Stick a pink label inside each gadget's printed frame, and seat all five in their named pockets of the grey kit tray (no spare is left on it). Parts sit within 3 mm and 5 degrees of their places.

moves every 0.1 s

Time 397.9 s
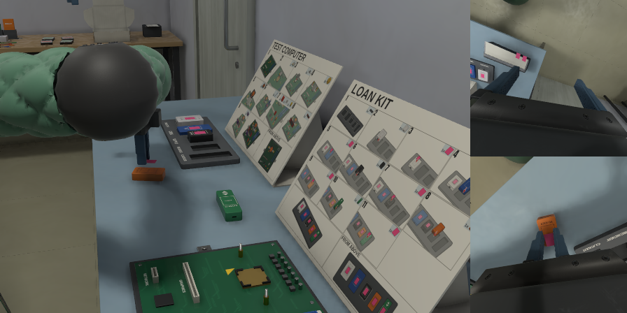C521 R445603514500600500506500600020e460529390 L365525669500600500459500591110e240488669

R498511498
R499507499
R500504499
hold
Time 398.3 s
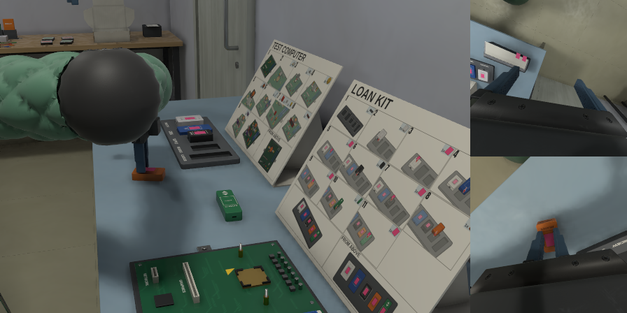C521 R445607513500600500506500600020e460531390 L365525669500600500459500591110e240488669

hold
hold
R499499499500500501510
R499499499500500501507
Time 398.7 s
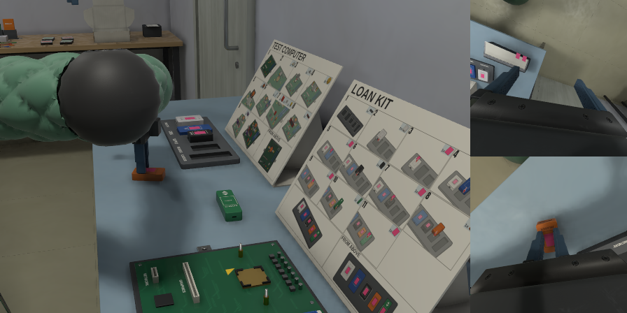C521 R445607513499600500506500600028e460531390 L365525669500600500459500591110e240488669

R499499499500500500500
hold
R501498499
R503496498
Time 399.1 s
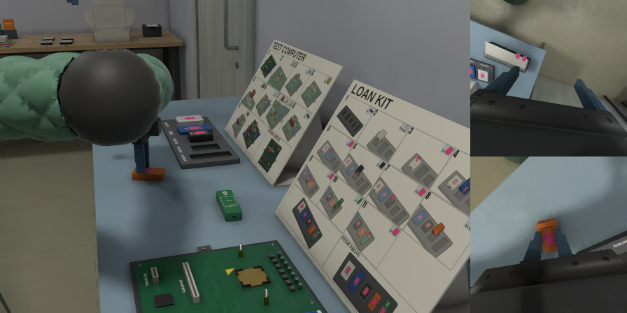C521 R445607513500600500506500600027e460531390 L365525669500600500459500591110e240488670

R505496498
R508497498
R508498499
R504499499
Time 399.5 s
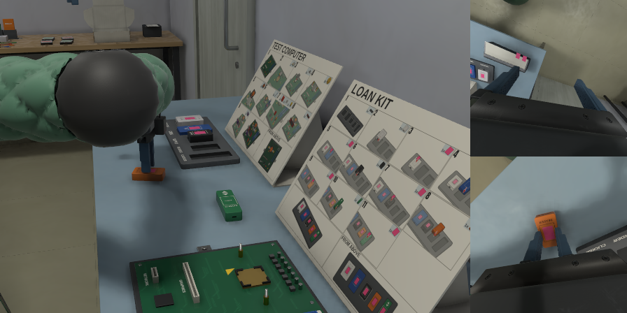C521 R448606513500600500506500600027e460531389 L365525669500600500459500591110e240488670

hold
hold
hold
R500499499500500500480
hold
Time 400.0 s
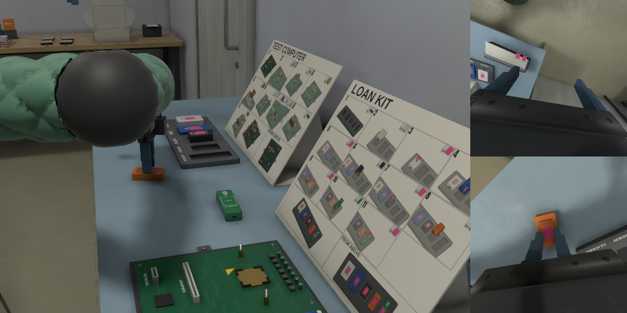C521 R448606513500600500506500600012e460531389 L365525669500600500459500591110e240488670

hold
hold
R499500499
R499504499
R499505499
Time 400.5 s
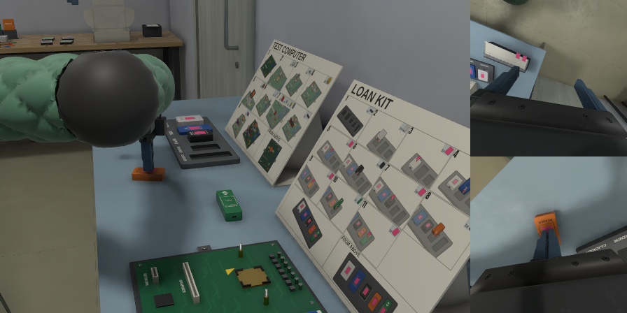C521 R448607513500600500506500600003e460532389 L365525669500600500459500591110e240488670

R500503499
R500501498
R500497498
R500495499
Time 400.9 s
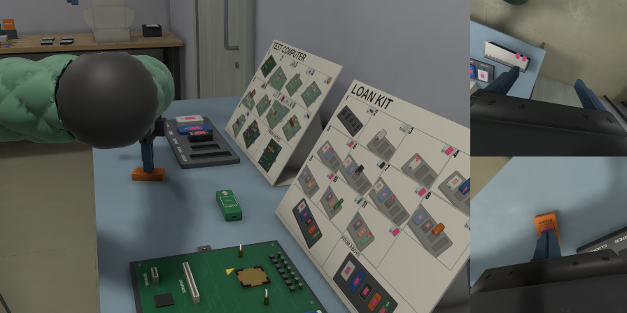C521 R448607513500600500506500600003e460532389 L365525669500600500459500591110e240488670

R499496499
hold
hold
hold
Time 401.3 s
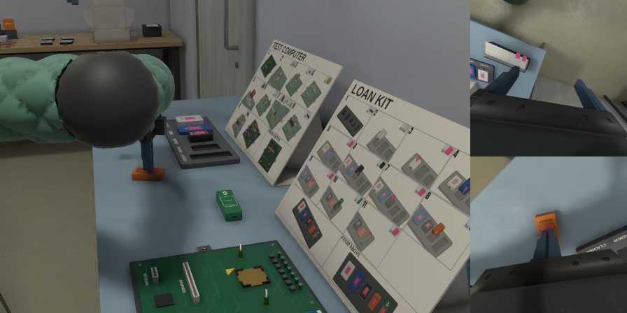C521 R448606513500600500506500600003e460532389 L365525669500600500459500591110e240488669

R500499499500500500540
R500499499500500500540
R500499499500500500540
R499499499501500500533
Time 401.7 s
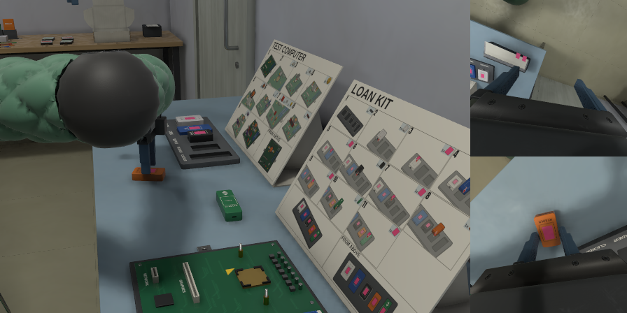C521 R448606513500600500506500600052e460532389 L365525669500600500459500591110e240488670

hold
hold
R500500499
R500504499
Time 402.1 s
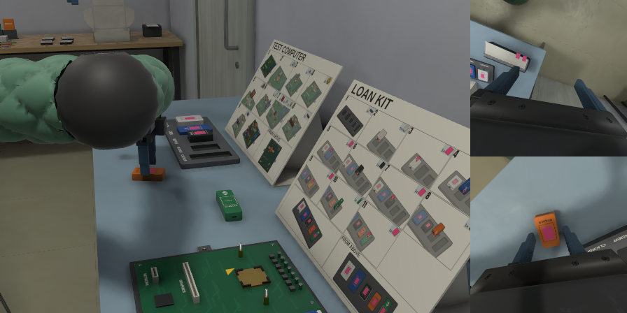C521 R448607513500600500506500600055e460532389 L365525669500600500459500591110e240488669

R500506499e502499505
R499505499e502500505
R499502499
hold
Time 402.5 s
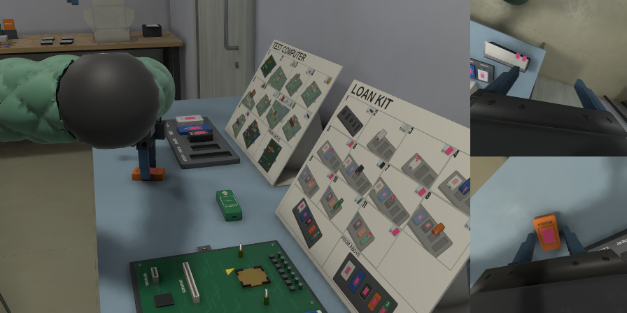C521 R448609513499600500506500600055e460532389 L365525669500600500459500591110e240488670

hold
hold
R500500499500500500480
hold
hold
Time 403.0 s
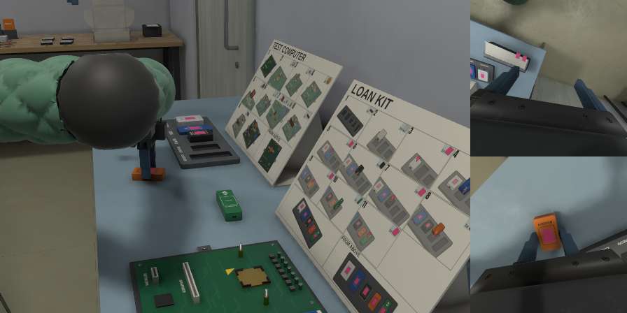C521 R448609513499600500506500600040e460532389 L365525669500600500459500591110e240488670

hold
R499498499500500500492
hold
R500494499
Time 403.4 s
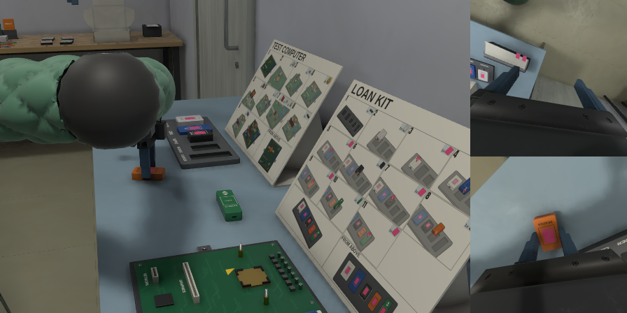C521 R448609513499600500506500600039e460532389 L365525669500600500459500591110e240488670

R500485499
R502475501
R506466507500498500500
R514465517500495500500e506484519
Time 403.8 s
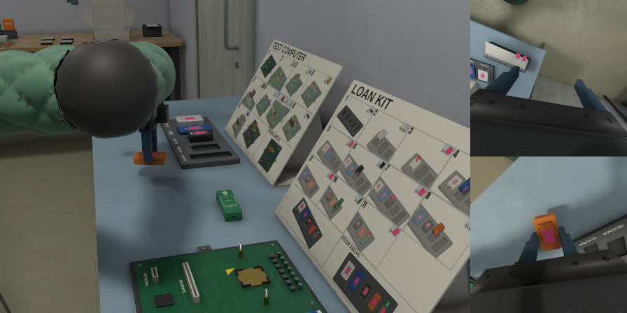C521 R450598516499600500504500600039e460528390 L365525669500600500459500591110e240488670

R523470529500493500500e511485530
R530478538500491499500e514488540
R533487541500491499500e515494543
R534494541500491500500e515500544
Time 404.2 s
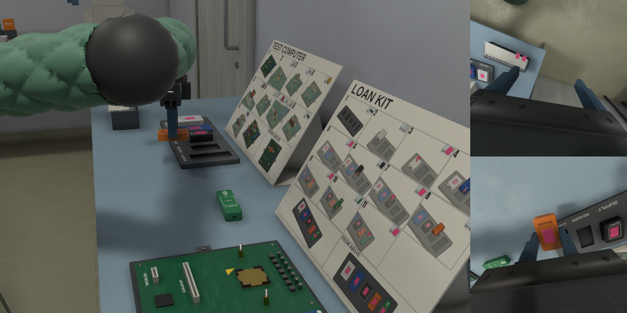C521 R463590532499600499492500600039e465523404 L365525669500600500459500591110e240488670

R535498542501491500500e514502546
R533504541501491499500e512504544
R530510538501491499500e511509543
R526514533500492499500e510513539
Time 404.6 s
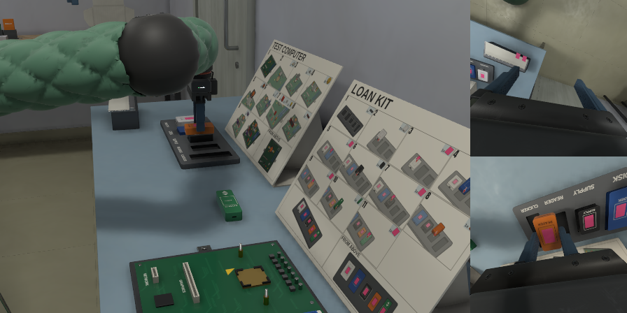C521 R477593549499600500479500598039e470524422 L365525669500600500459500591110e240488669

R521515526501494499500e507511531
R514513516501496499500
R509508509501497499500
R504502504
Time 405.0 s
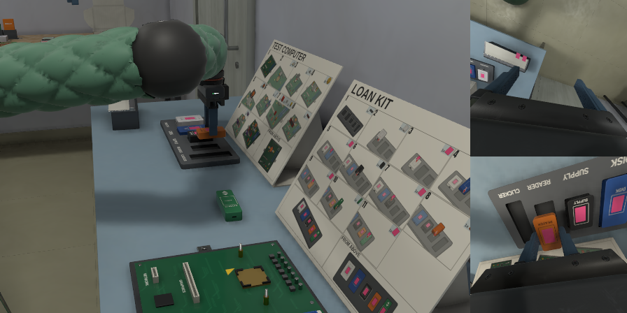C521 R483598556500600500473500596039e471527430 L365525669500600500459500591110e240488669

R501500501500499500500
hold
hold
hold
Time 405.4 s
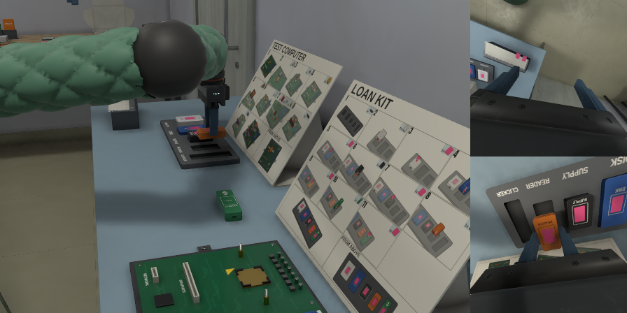C521 R483598557500600500472500596039e472527431 L365525669500600500459500591110e240488669

R495503497
R490508495
R489511495500501500500
R491510496
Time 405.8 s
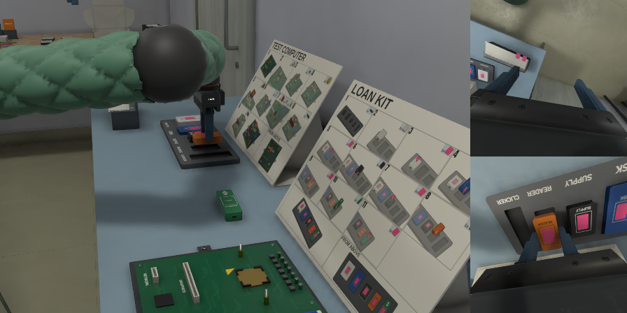C521 R479602556500600500473500596039e472529430 L365525669500600500459500591110e240488669

R495508498
R498507499
R499506499
R499506499
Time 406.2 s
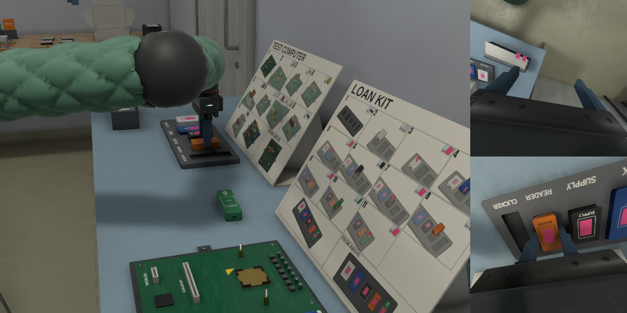C521 R479606555499600500473500596039e472531430 L365525669500600500459500591110e240488669

R499507498
R499506498
R500503499
hold
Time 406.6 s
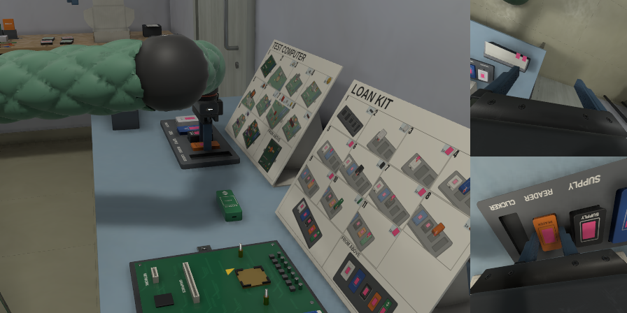C521 R479608555500600500473500596039e472532430 L365525669500600500459500591110e240488669

R499500499
hold
R499500499500500500510
hold
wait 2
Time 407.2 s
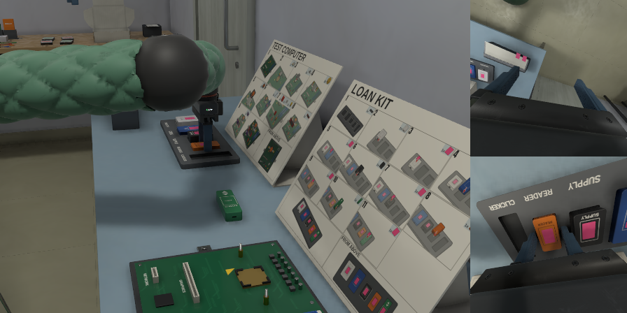C521 R478608555500600500473500596049e472532431 L365525669500600500459500591110e240488669

R500498499
R500490499
R498480500
R492473505e500488510
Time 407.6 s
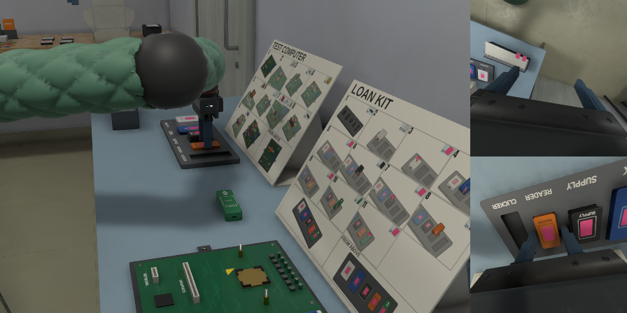C521 R478605556499600500473500596049e472531430 L365525669500600500459500591110e240488669

R485471514e500485517
R474478526e501488530
R465488534500501500500
R462491539
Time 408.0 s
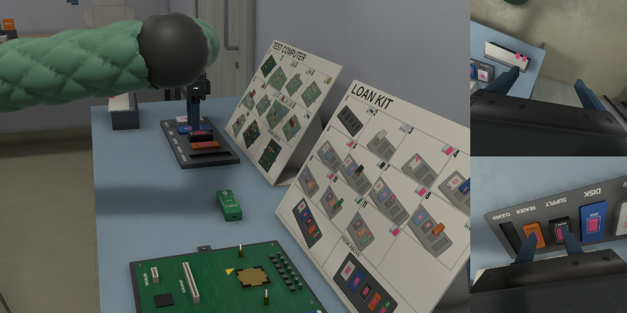C521 R468596566500600500474500597049e472525441 L365525669500600500459500591110e240488669

R462493538
R461493538e498495547
R461493538501501500500
R461492539
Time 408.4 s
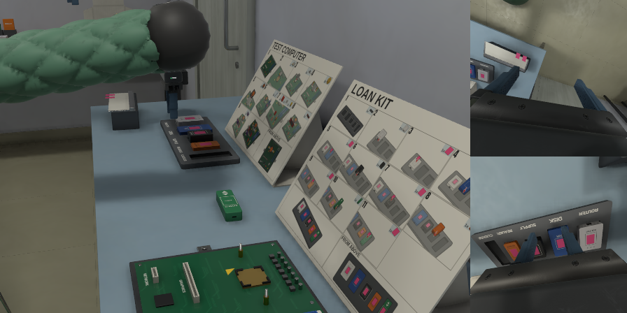C521 R452593583500600500475500597049e471522459 L365525669500600500459500591110e240488669

R461494539500501500500
R461493539500501500500
R461494538e489497550
R462493538e487497549
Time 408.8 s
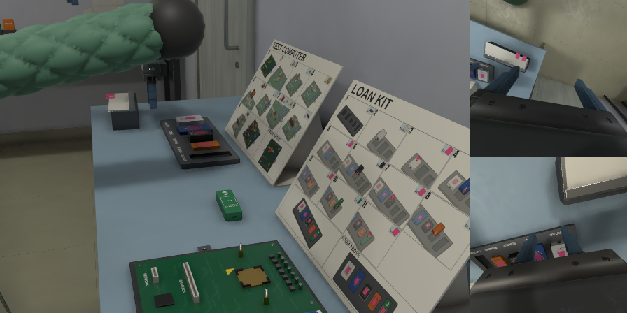C521 R436591600500600499476501597049e468520479 L365525669500600500459500591110e240488669

R461493539501501500500e485499551
R461493538e483501550
R461493539e481501550
R461493539500501500500e479502550
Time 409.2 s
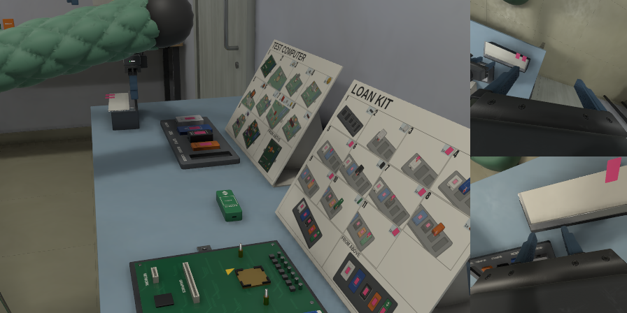C521 R419589617500600500477500597049e461518499 L365525669500600500459500591110e240488669

R461493538e477502549
R463493537e476503546
R465493535e475503544
R471494528501501500500e479502534
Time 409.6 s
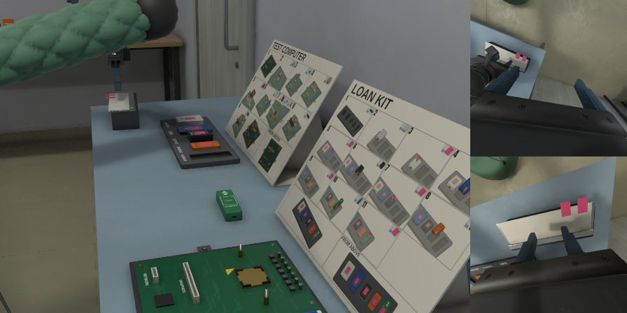C521 R404587634500600499478501598049e451517517 L365525669500600500459500591110e240487669

R477496522
R486496513
R492497507
hold
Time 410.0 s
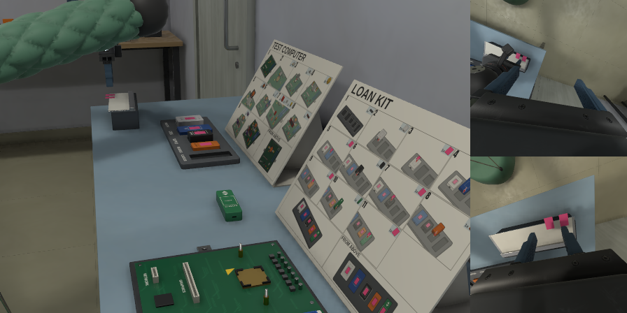C521 R397586641500600500479500598049e446517525 L365525669500600500459500591110e240487669

hold
hold
R494506498500500500476
R490514497
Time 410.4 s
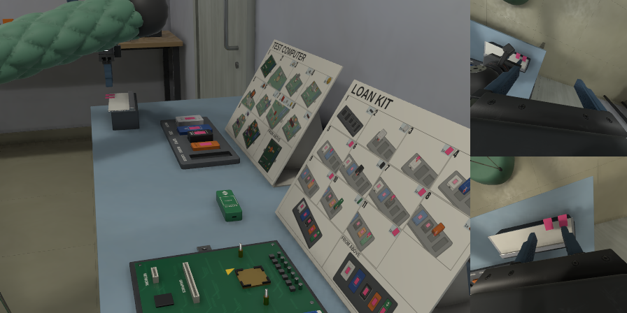C521 R396587641500600500479500598049e446517525 L365525669500600500459500591110e240487669

R489518497
R491517497
R494514497501500500500
R498510498
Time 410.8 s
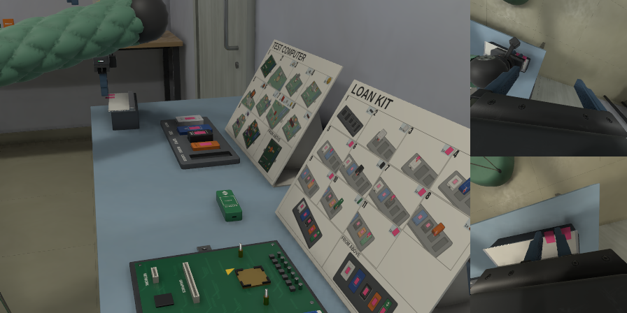C521 R392595640500600500479500598025e446521527 L365525669500600500459500591110e240487669

R500506498
R500504499
hold
hold
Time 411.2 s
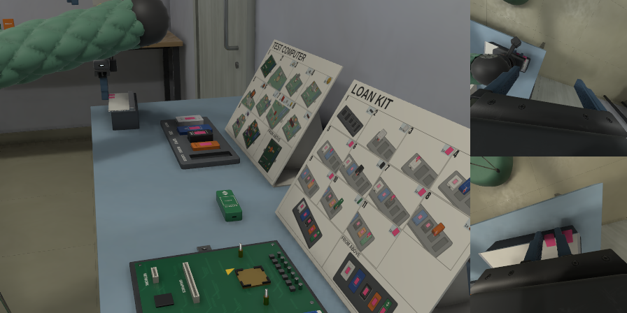C521 R392597640500600500479500598025e446523527 L365525669500600500459500591110e240487669

hold
R500498498500500500491
hold
hold
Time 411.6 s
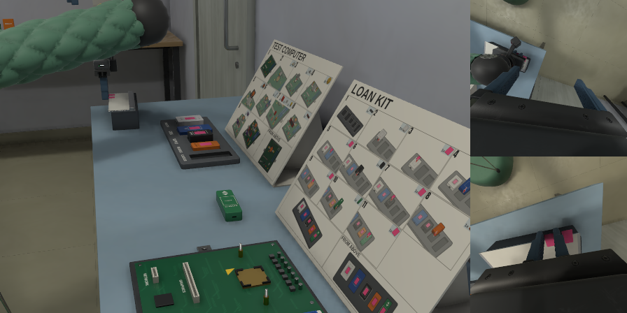C521 R392597640500600500479500598020e446523527 L365525669500600500459500591110e240487669

hold
R499498499
R499497499500500500495
R499494499
R500488499
R501482497500501500500
